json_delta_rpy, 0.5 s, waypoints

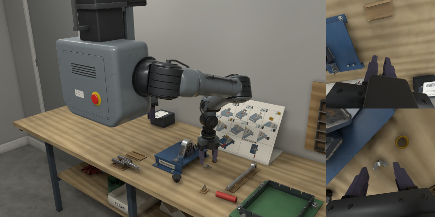R 486 -108 38, 0 0 -100, 84 -54 0, 56. L 462 242 186, 0 -1 -100, 37 93 -1, 16. Base. Camera -702 -908 818, 70 63 -34, 67 -75 -3

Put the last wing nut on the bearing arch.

{"right": {"position": {"x": -0.6, "y": 0.5, "z": -30.4}, "rotation": {"roll": 0.1, "pitch": -0.1, "yaw": 0.7}}, "left": {"position": {"x": -0.3, "y": 0.2, "z": 0.0}}, "base": {"forward": -0.1, "left": 0.0, "turn_left": 0.0}}
